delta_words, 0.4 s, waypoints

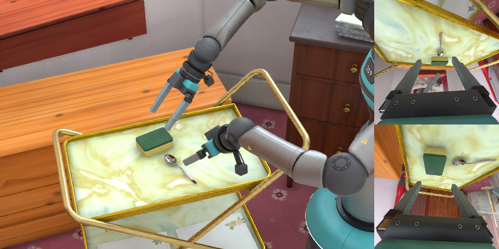R -111 1131 1319, -58 74 -33, 49 -1 -87, 80. L -4 1139 1175, -43 76 49, -75 -1 -66, 80. Camera 1847, -2 66 75, 100 3 0

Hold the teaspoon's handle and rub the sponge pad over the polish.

done
